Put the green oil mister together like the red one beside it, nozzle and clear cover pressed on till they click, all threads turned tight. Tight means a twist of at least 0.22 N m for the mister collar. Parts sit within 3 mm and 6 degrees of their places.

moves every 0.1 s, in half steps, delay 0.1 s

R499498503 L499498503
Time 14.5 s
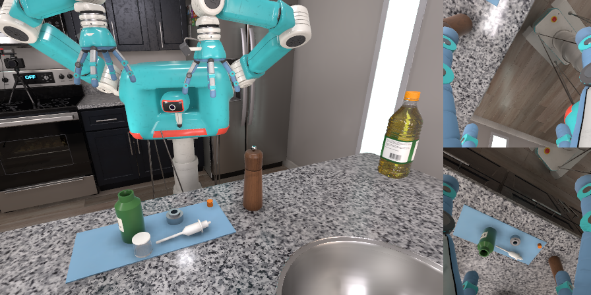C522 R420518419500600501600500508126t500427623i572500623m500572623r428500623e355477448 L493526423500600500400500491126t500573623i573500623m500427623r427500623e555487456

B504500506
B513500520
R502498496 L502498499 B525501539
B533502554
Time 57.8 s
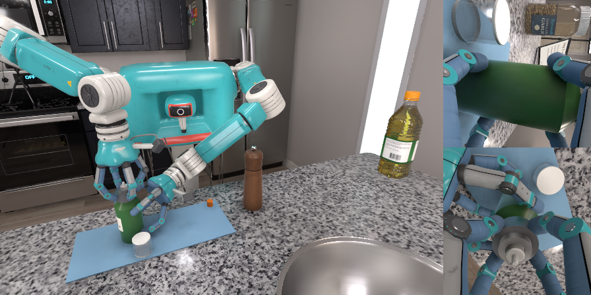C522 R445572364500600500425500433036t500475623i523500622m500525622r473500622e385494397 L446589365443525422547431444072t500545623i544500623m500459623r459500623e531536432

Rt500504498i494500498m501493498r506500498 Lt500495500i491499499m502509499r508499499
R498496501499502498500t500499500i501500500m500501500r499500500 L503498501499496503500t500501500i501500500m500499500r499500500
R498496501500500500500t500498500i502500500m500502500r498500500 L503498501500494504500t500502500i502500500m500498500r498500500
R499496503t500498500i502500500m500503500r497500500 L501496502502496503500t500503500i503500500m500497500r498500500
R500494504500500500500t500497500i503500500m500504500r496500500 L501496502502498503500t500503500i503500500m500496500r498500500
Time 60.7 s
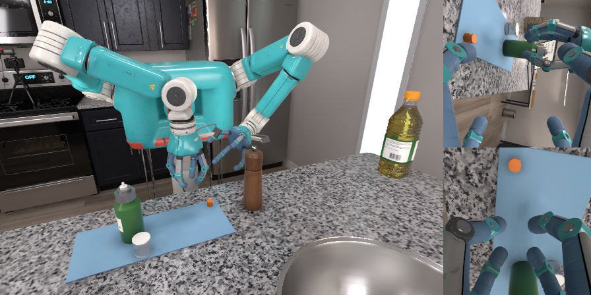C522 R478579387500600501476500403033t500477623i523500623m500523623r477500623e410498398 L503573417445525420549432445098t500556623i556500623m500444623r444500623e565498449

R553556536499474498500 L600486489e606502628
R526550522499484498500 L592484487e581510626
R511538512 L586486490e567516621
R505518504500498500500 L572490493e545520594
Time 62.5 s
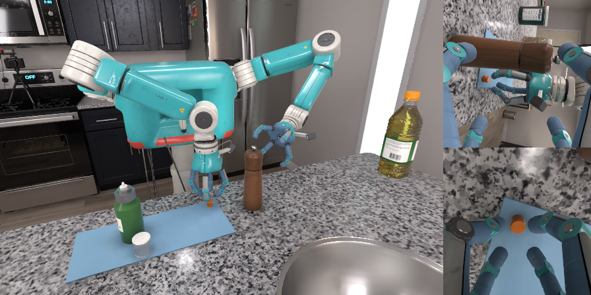C522 R488593393500600500492500400032t500477623i523500623m500523623r477500623e422509399 L533569414445524420549431446098t500556623i556500623m500444623r444500623e595502491

R500524500t500504501i497500501m500497501r503500501
R500512500t500502501i499500502m500499502r501500502
R499502503t500505500i496500500m500497500r504500500
Rt500505500i495500500m500495500r505500500
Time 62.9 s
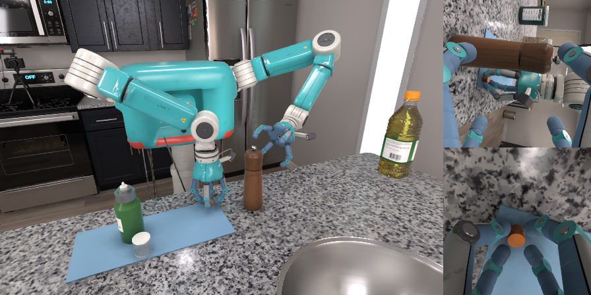C522 R488599393500600500492500400023t500483623i518500623m500519623r482500623e423513399 L533570414445524420549431446098t500556623i556500623m500444623r444500623e595502491

Rt500505500i495500500m500495500r505500500
Rt500505500i495500500m500496500r505500500
Rt500502500i494500500m500499500r506500500
Rt500507496i489500494m500489494r511500494
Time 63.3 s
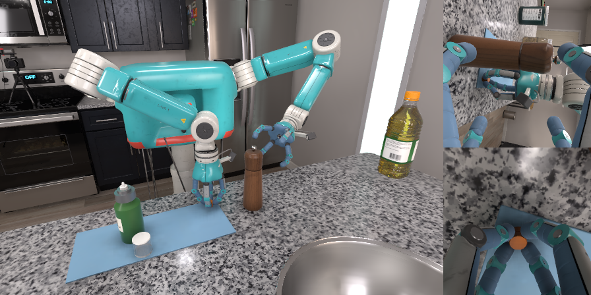C522 R488599393500600500492500400014t500488624i514500624m500515624r486500624e423513399 L533569414445524420549431446098t500556623i556500623m500444623r444500623e595502491

Rt500517489i475500483m500475484r525500483
Rt500525481i465500470m500465472r534500470
Rt500525481i465500469m500465471r534500469
R501486502t500523482i466500470r534500470
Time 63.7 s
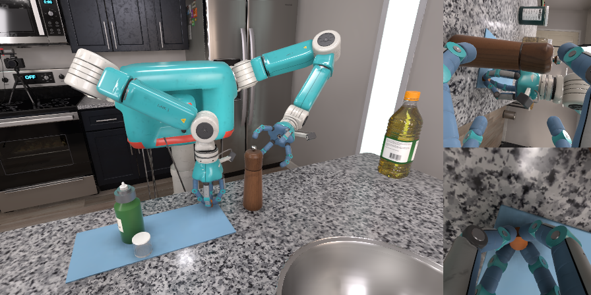C522 R488599393500600500492500400010t500490622i512500623m500513622r489500623e423513399 L533570414445524420549431446098t500556623i556500623m500444623r444500623e595502491

R500466500t500522483r533500471
R494446497m500465472r533500472e488464502
R485430495t500522484
R470424485
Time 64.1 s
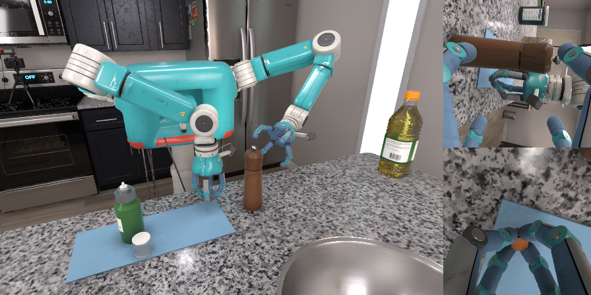C522 R488593393500600500492500400009t500491621i511500623m500514623r489500622e422509399 L533570414445524420549431446098t500556623i556500623m500444623r444500623e595502491

R451426470
R436432461
R428440454e428464495
R421444451
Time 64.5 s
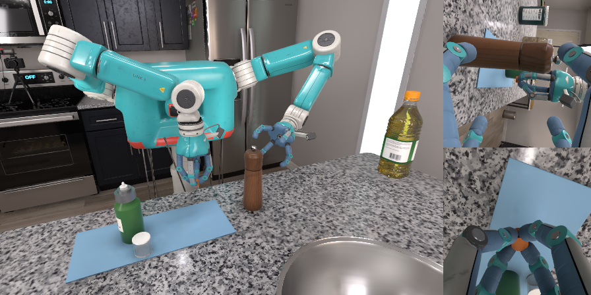C522 R478578387500600500491500400009t500491621i511500622m500514623r489500622e411500397 L533569414445524420549431446098t500556623i556500623m500444623r444500623e595502491

R421444451
R421444451
R421446451
R424448451t500521485i466501471m500465471r533501472e440482509
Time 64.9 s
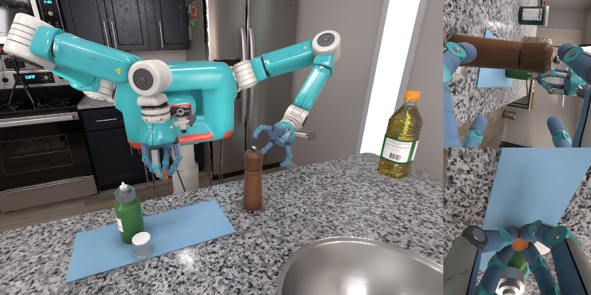C522 R461566376500600500492500400009t500491621i511500622m500514623r489500622e394494397 L533569414445524420549431446098t500556623i556500623m500444623r444500623e595502491

R429450456i466501471r533501472e449482511
R443466466i466501471r533501472
R465496479i466502471r533502472
R485512490i466502471r533502472
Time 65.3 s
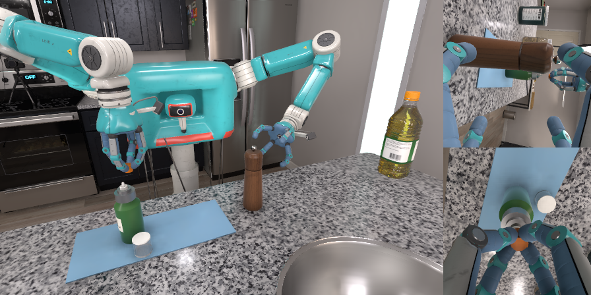C522 R447556366500600500492500400009t500491621i511500623m500514623r489500622e383491399 L533569414445524420549431446098t500556623i556500623m500444623r444500623e595502491

Ri466502471r533502472
R498500501i466502471r533502472
Ri466502470r533502472
Ri466502470r533502472
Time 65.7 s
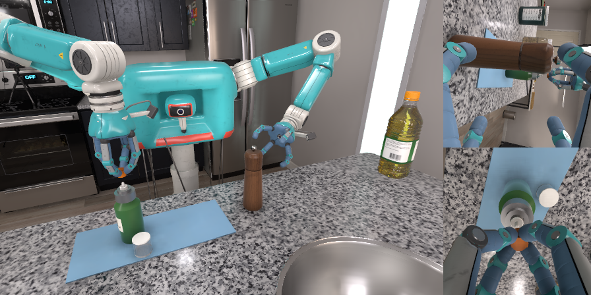C522 R445558364500600500492500400009t500491621i511500623m500514623r489500622e382492399 L533570414445524420549431446098t500556623i556500623m500444623r444500623e595502491

R499504503497500499500i466502470r533502472
R499514505495500499500i466502470r533502471
R497522506496500500500i466502470r533502471
R496522505i466502470r533502471
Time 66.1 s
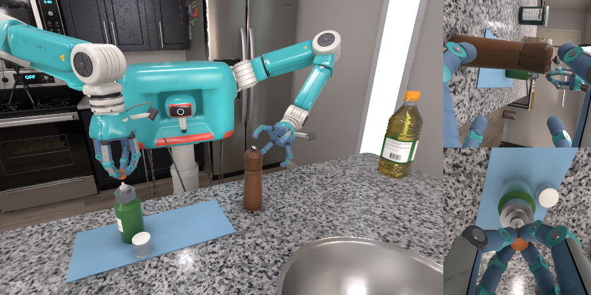C522 R444560365500600499492499400009t500491621i511500622m500514623r489500622e381492399 L533570414445524420549431446098t500556623i556500623m500444623r444500623e595502491

R498522501i466503470m500464470r533503471
R498520501i466503470r533503471
R498524504500500500500i466503470r533503471
R498530504i466503471r533503472
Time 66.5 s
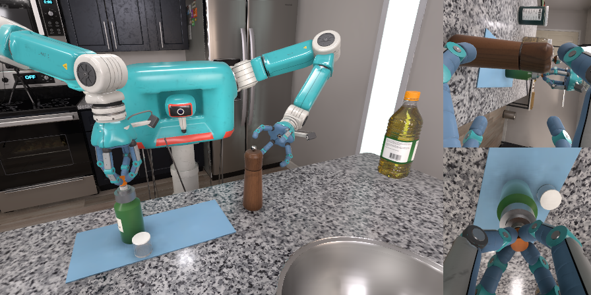C522 R444564365500600497491497400009t500491621i511500622m500514622r489500622e380494398 L533569414445524420549431446098t500556623i556500623m500444623r444500623e595502491

R498528501i466503471r533503472
Rt500522483m500465472
R497520502
R497512502
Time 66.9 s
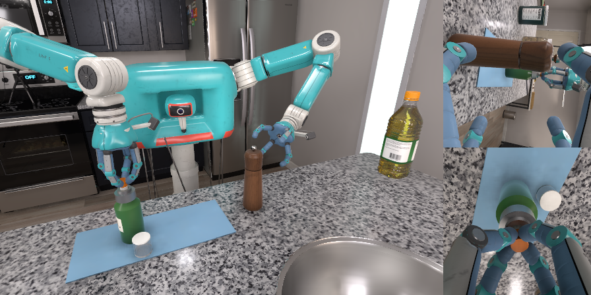C522 R444565365501600496491496400009t500491621i511500622m500514622r489500622e380495398 L533569414445524420549431446098t500556623i556500623m500444623r444500623e595502491

R497502502
R497496502
R498492501
hold
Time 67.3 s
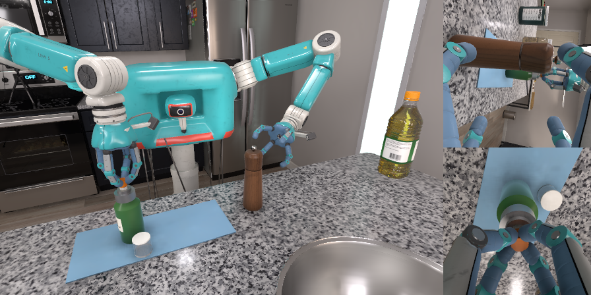C522 R444565365500600497492497400009t500491621i511500622m500514623r489500622e380494398 L533570414445524420549431446098t500556623i556500623m500444623r444500623e595502491

hold
hold
hold
R499496503t500517488i473500480m500471480r527500480
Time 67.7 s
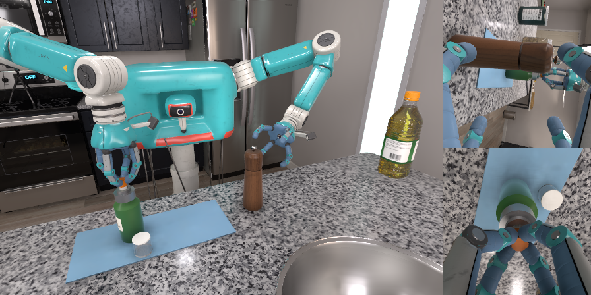C522 R444564365500600497491498400009t500492621i511500622m500514623r489500622e380495398 L533569414445524420549431446098t500556623i556500623m500444623r444500623e595502491

Rt500506497i490500495m500489495r510500495
R499496503500498500500t500499500i501500500m500501500r499500500
R499496503500496500500t500498500i502500500m500502500r498500500
R498494501t500501499i499500499m500499499r501500499
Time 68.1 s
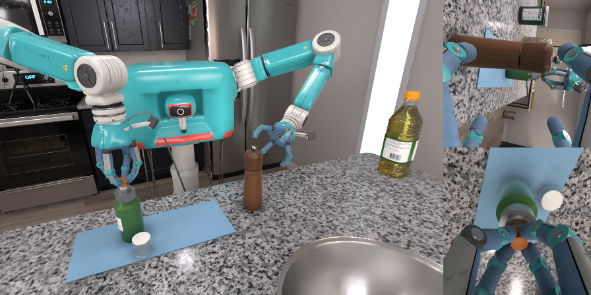C522 R444564365500600498493498400013t500489622i513500623m500516623r487500623e380494398 L533569414445524420549431446098t500556623i556500623m500444623r444500623e595502491

R498478501503500501500t500500499i500500499m500500499r500500499e505490504
R502460499507504500500t500494500i505500500m500505500r495500500e510484506
R508450486515506503500t500483501i516500500m500515500r484500500
R515456470523508503500t500479502i520500501m500519501r480500501
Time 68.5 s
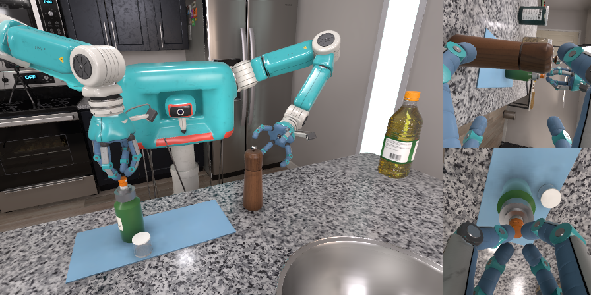C522 R444559364500600501491501400020t500485622i516500623m500518623r484500622e381493399 L533569414445524420549431446098t500556623i556500623m500444623r444500623e595502491

R526494448522510501500t500484501m500514500
R532536436517508502500i509500500
R529562442515506503500r496500500
R524570454515506503500
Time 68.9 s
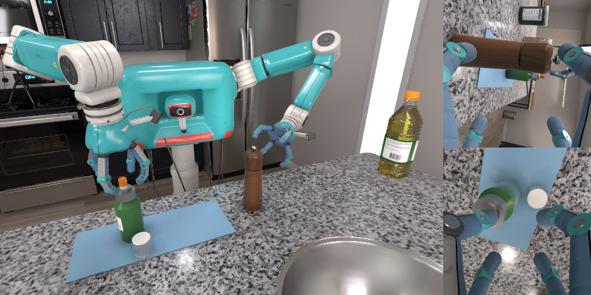C522 R450561354498599517485517402054t500466623i533500623m500534623r467500623e395500395 L533570414445524420549431446098t500556623i556500623m500444623r444500623e595502491

R516574472t500499500
R509578488
R503574501497502499500
R500570512e492524493
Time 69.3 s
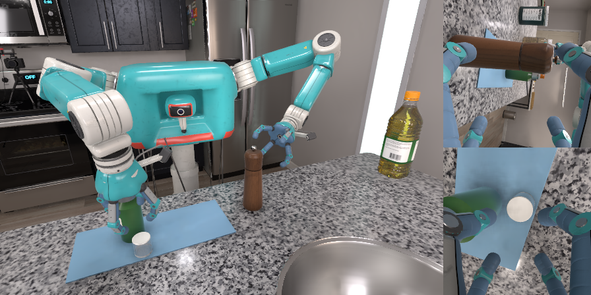C522 R453576349498597523483522404056t500466623i534500623m500535623r466500623e409516393 L533570414445524420549432446098t500556623i556500623m500444623r444500623e595502491

R498552513
R499534510
R499516505
R499504503
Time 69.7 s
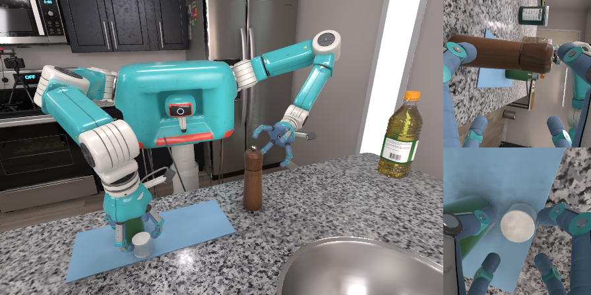C522 R453589351498597522483522404056t500465623i534500623m500535623r466500623e407520392 L533570414445524420549431446098t500556623i556500623m500444623r444500623e595502491

hold
hold
R500510504t500503500i497500500m500497500r503500500
R501524506t500506498i492500498m500492498r508500498
R501528506t500503500i497500500m500497500r503500500
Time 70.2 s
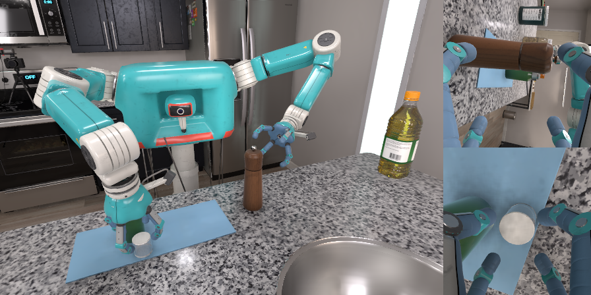C522 R453590351498598522483521404055t500466623i534500623m500534623r466500623e407521392 L533569414445524420549431446098t500556623i556500623m500444623r444500623e595502491

R501522506t500504500i496500500m500496500r504500500
R499514505t500503501i497500501m500497501r503500501
Rt500504501i496500501r504500501
Rt500504500i496500500m500496500r505500500
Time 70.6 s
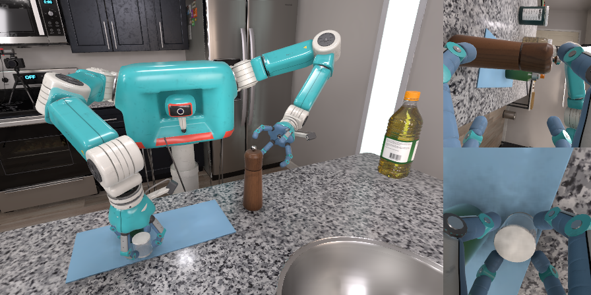C522 R454596352498597522483522404044t500471623i529500623m500529623r472500623e407524392 L533570414445524420549431446098t500556623i556500623m500444623r444500623e595502491

Rt500505500i495500500m500496500r506500500
Rt500506500i495500500m500496500r506500500
Rt500503500i498500500m500496500r506500500
Rt500507497i489500496m500490497r511500496
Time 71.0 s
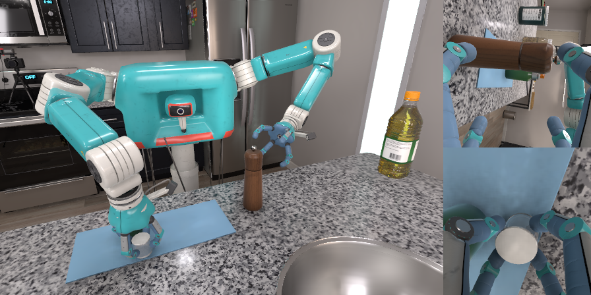C522 R453596352498598522483521404036t500476624i525500624m500525623r476500624e407524392 L533569414445524420549431446098t500556623i556500623m500444623r444500623e595502491

Rt500517491i475500487m500476488r525500486
R501494502t500525484i464500476m500465477r535500475
R502478499t500525485i464500476m500465477r535500475
R500458493
